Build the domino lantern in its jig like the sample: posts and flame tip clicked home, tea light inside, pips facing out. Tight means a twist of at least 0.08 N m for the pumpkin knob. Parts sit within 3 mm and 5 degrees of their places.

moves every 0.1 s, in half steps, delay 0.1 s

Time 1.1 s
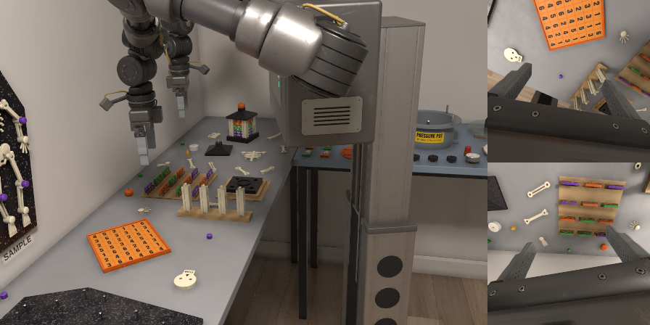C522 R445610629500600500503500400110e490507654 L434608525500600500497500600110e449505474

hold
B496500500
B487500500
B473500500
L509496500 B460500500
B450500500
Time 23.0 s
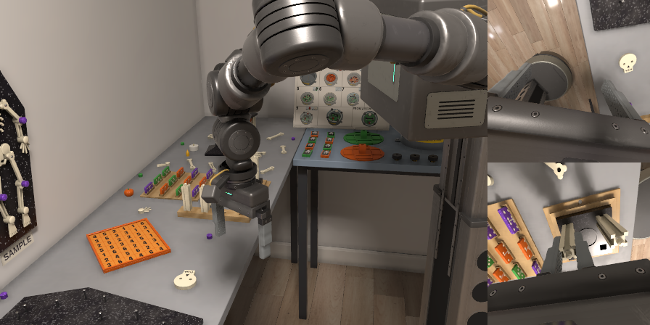C522 R487651608500600499596500473019e521544644 L492625442500600500430500572110e513521396

R500522500
R500530500
R500538500
R500538500
hold
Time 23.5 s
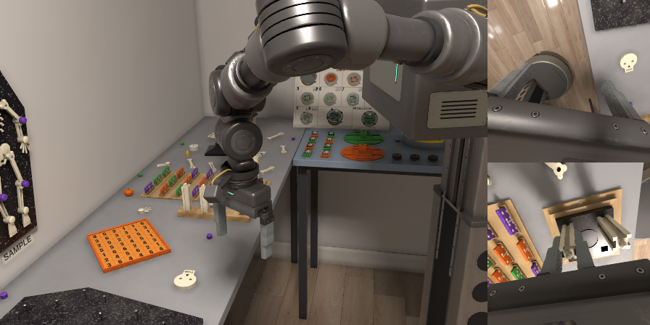C522 R487652608499600500596501473020e521546643 L493625441500600501430499572110e513521396

hold
R502526501
R502514501
R502506501
R500500500501500498515
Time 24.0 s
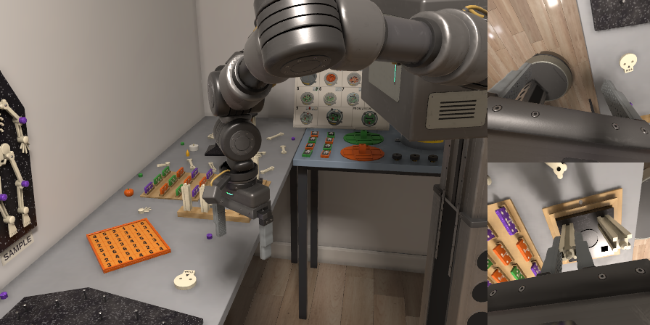C522 R487652608499600499596500473020e521546643 L492625442500600500430500572110e513521396

R500498500
hold
hold
R501496498
R500474500
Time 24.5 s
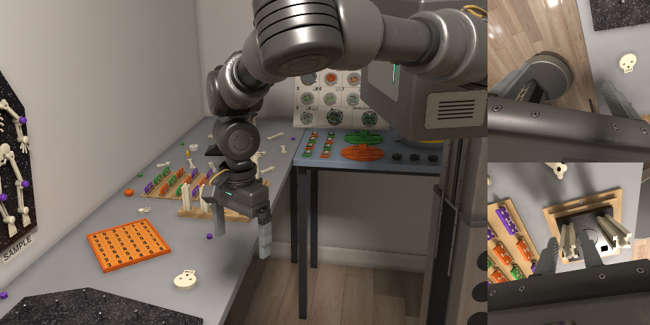C522 R487652608500600500596500473035e521546643 L492625442500600500430500571110e513521396

R500450500
R500432500e510456512
R501432498e510456512
R495454487e495468496
R486482469e481490484
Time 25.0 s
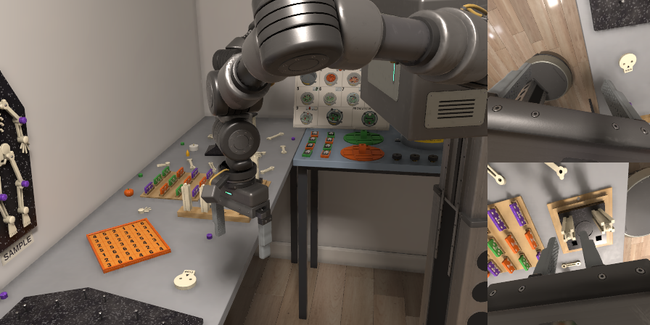C522 R487639608500600500596500473035e523538645 L492625442500600500430500572110e513521396

R472498440e457502457
R460502414e440506435
R451500394e429500417
R448500382
R446500378
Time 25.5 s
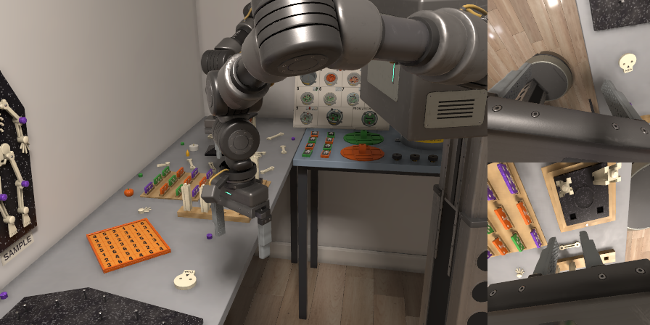C522 R478638590500600500596500473035e512538633 L492625442500600500430500572110e513521396

R447506381
R448512386
R452518397
R466518424e470514419
R477514451500498500500
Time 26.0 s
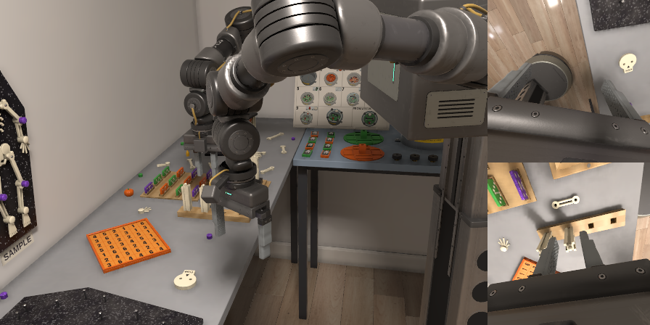C522 R465641562501600500596499473035e498541607 L492625442500600500430500572110e513521396

R491506478
R497502492
hold
hold
hold
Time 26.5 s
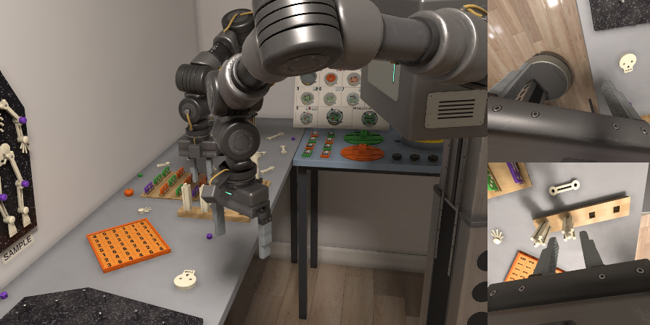C522 R463642557501600500596499474035e496543599 L492625442500600500430500572110e513521396

R502510501499500502500
R502524501
R501540503
R499546502
R500544500
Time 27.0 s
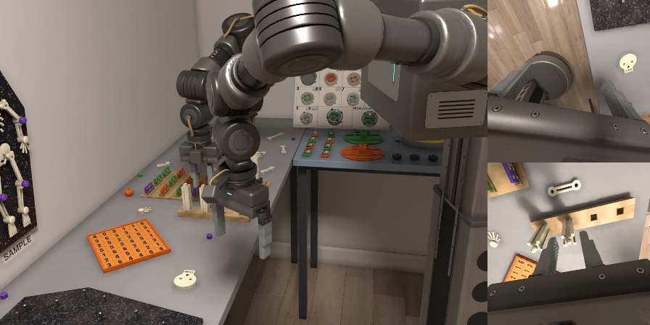C522 R463647558500600500596500474035e496546599 L492625442500600500430500572110e513521396

R500536500
R500522500
R500514500500500500466
hold
hold
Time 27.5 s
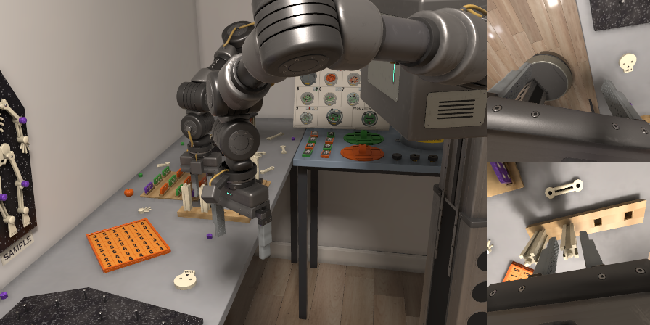C522 R463654558500600500596500474032e496551598 L492625442500600500430500572110e513521396

hold
hold
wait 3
R500476500
R502456501
R504450502
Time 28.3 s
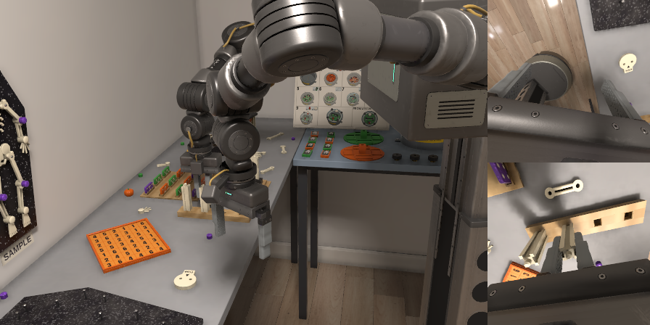C522 R463653558500600500597500474019e496551598 L492625442500600500430500572110e513521396

R510464507
R523480522e510478534
R543492539e518486555
R566500561500502500500e527488577
R581500575
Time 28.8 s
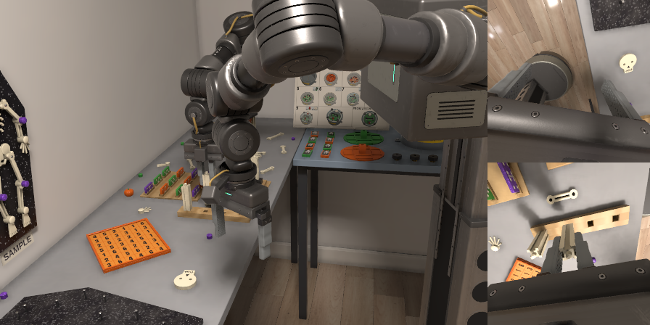C522 R468645561500600500597500474019e497545605 L492625442500600501430500572110e513521396

R591500584
R592500585500500500500
R587502578
R580504570
R561506554
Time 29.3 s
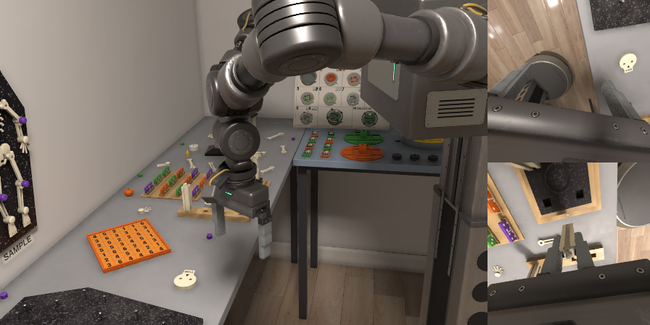C522 R489645581499600500596501473019e509544629 L492625442500600500430500572110e513521396

R537508534
R518506518
hold
hold
hold
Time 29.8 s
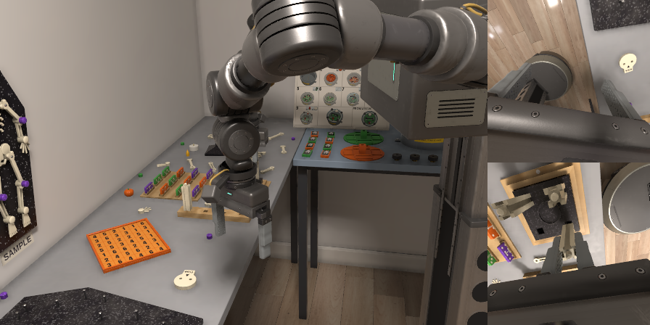C522 R498647589499600500596501473019e516545637 L492625442500600500430500571110e513521396

hold
R500504500
R500510500500498500500
R500518500
R500520500
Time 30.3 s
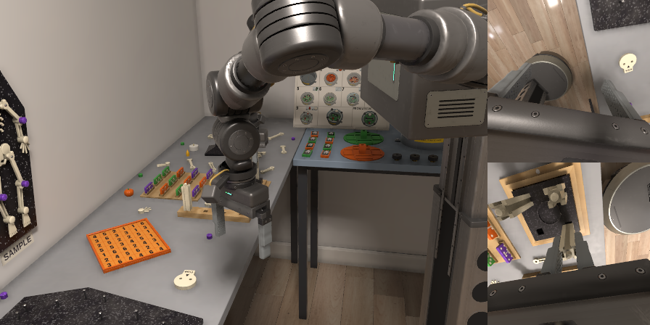C522 R498648589500600500596500474019e516545637 L492625442500600500430500572110e513521396

R500520500e495504496
R500516500e495502496
R500518500e497508496
R500522500
R500532500
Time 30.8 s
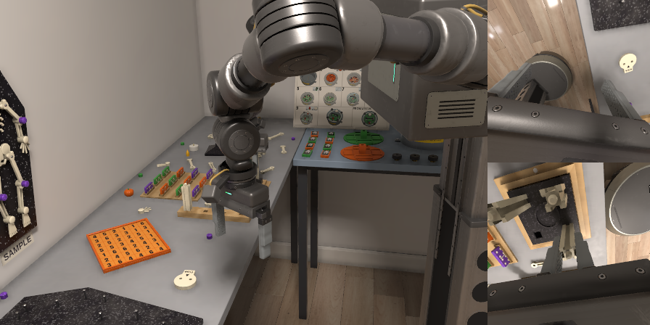C522 R498652589499600500597501474019e515547636 L492625442500600500430500572110e513521396

R499540502
R500540500
hold
hold
hold
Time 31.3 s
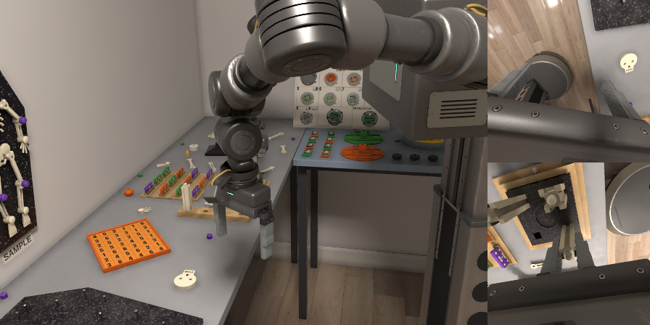C522 R498653589499600500597500474020e515548636 L492625441500600501430499572110e513521396

hold
R502524501
R502514501
R500506500
R500502500500500500515
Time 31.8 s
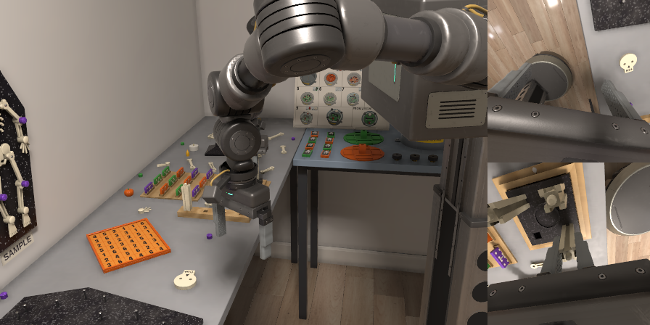C522 R498653589499600500597501474019e515548636 L492625442500600500430500571110e513521396

R500500500
hold
hold
R502496501
R502476501
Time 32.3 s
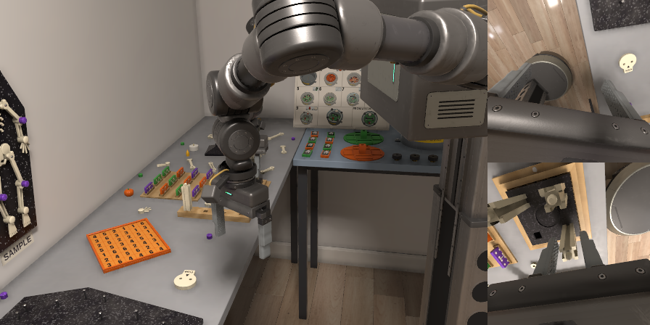C522 R498653589499600500597501474034e515548636 L492625442500600500430500571110e513521396

R500450500
R500430500
R498428499
R488452492
R473480482e482482478
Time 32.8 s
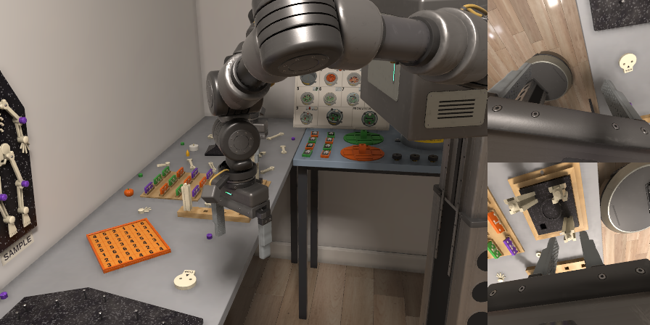C522 R498641589499600500597501474034e517541638 L492625442500600500430500572110e513521396

R445496467e464490456
R419500452501500498500e449492435
R398500440
R391502436
R390502433
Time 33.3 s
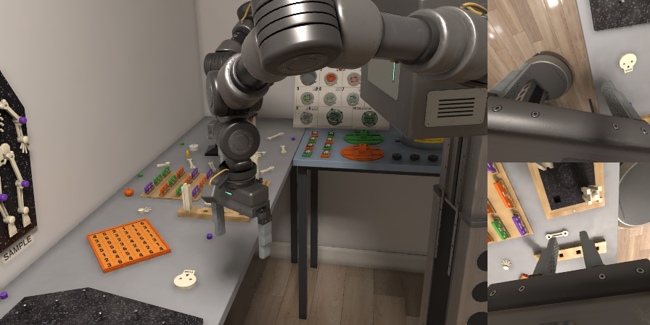C522 R480638578500600500596500474034e507538626 L492625442500600500430500572110e513521396

R391504436
R395512438
R403518444
R428518456
R451514472
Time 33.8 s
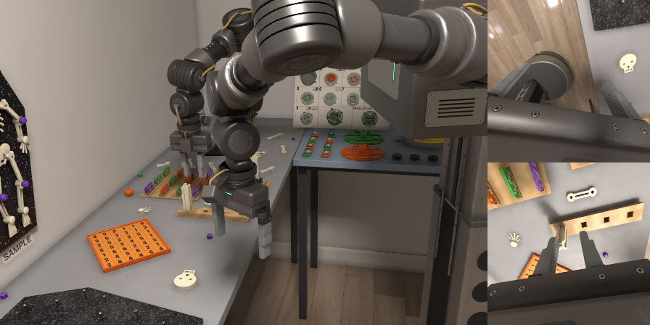C522 R457640565501600500596499474034e496542601 L492625442500600500430500572110e513521396

R478508490
R494502499
hold
hold
hold
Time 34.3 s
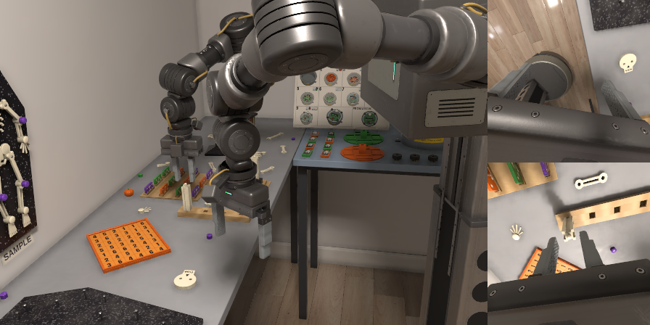C522 R450642561500600500596500474034e494544593 L492625442500600500430500572110e513521396

R501510498
R500524500
R500540500e498522486
R500548500
R501544498
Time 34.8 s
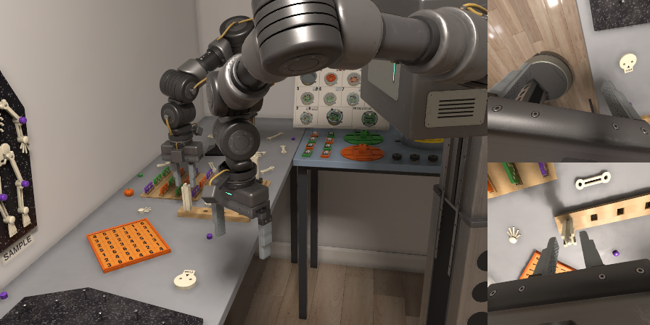C522 R450647561500600500596500474034e494547592 L492625442500600500430500572110e513521396

R500534500
R500524500
R500514500500500500466
hold
R500502500
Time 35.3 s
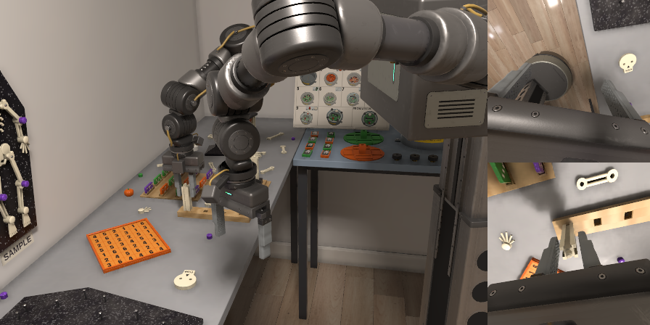C522 R450654561500600500596500474023e494552590 L492625442500600500430500572110e513521396

hold
hold
hold
R500478500
R502456501
R503448504
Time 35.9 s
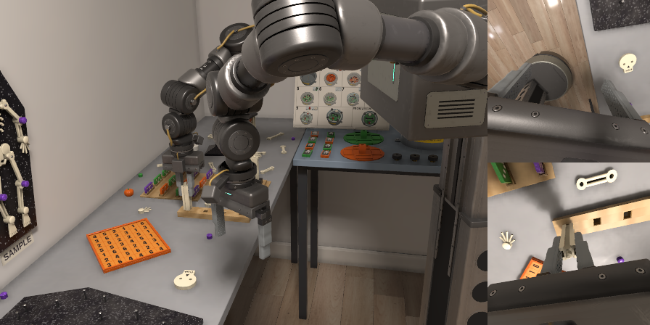C522 R450652561500600500596500474019e494552590 L492625442500600500430500572110e513521396

R509462509
R524480523
R541492540
R561500563e523484589
R576502577
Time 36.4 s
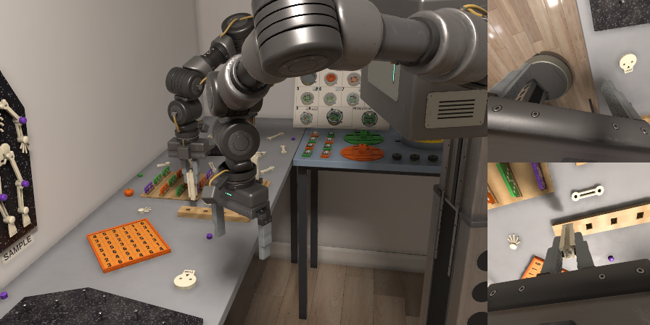C522 R456645566500600500596500474019e496546599 L492625442500600501430500572110e513521396

R585500586
R588498585
R582500582
R573504573
R554508553500498500500
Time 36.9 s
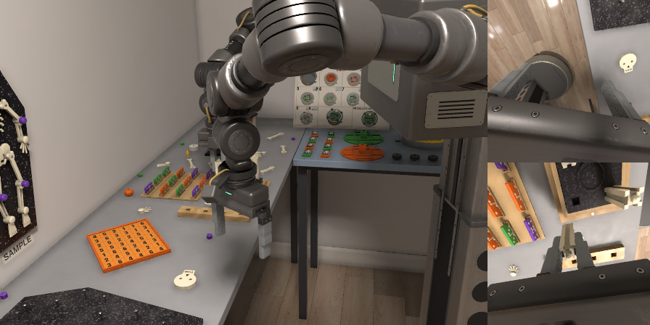C522 R476645587500600500596500474019e507543625 L492625442500600500430500572110e513521396

R536510535e524498534
R517506515
hold
hold
hold
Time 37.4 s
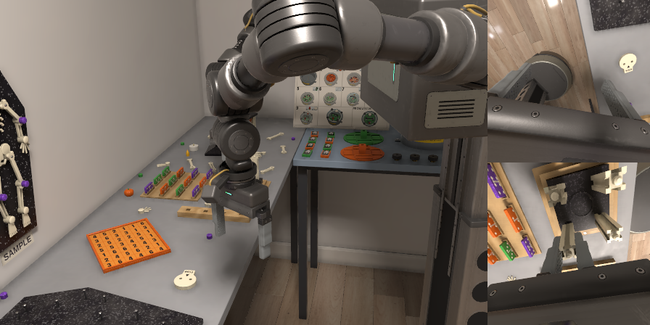C522 R482647593500600500597500474019e512543633 L492625442500600500430500572110e513521396

hold
R499504502
R499510502501502498500
R500516500
R500520500
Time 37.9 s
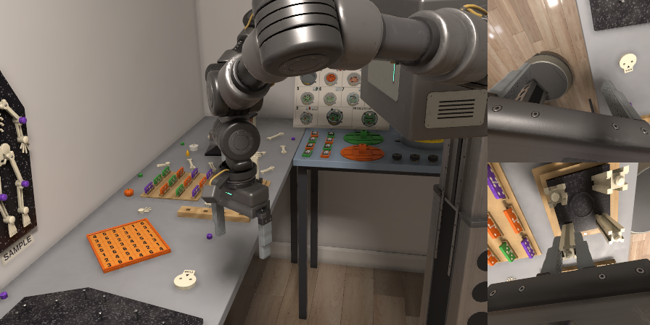C522 R482648593500600500596500474019e512543633 L492625442500600500430500572110e513521396

R500520500
R500518500
R502518501
R502522501
R502530501
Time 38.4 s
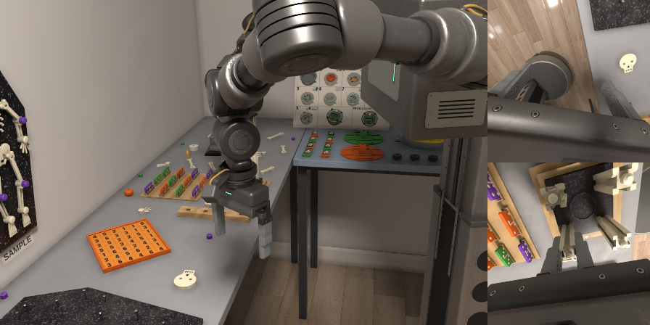C522 R482652593500600500596500474019e512546632 L492625442500600500430500572110e513521396

R500538500
R500540500
hold
hold
hold
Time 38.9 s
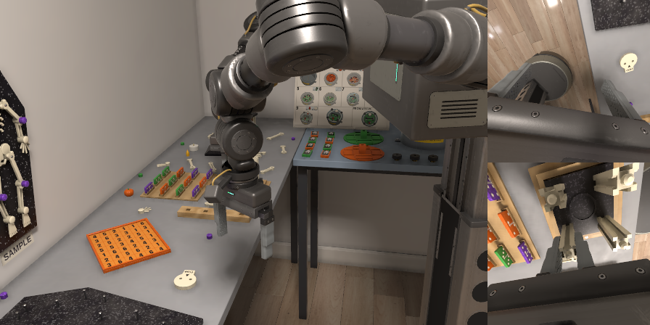C522 R482652593500600500596500474020e512547632 L493625441500600501430499572110e513521396

hold
R499524502
R500514500
R500506500
R500502500500500500515
R500500500
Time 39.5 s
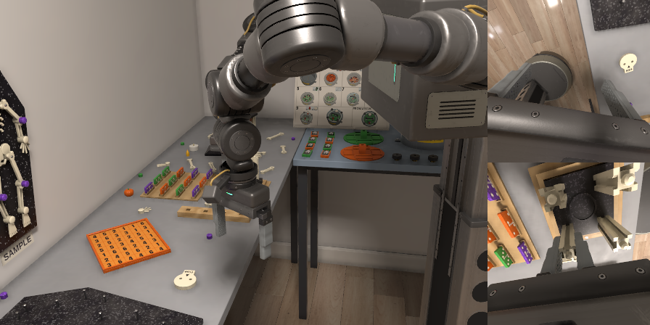C522 R482652593500600500596500474019e512547632 L492625442500600500430500572110e513521396

hold
hold
R500496500
R500484500
R500466500
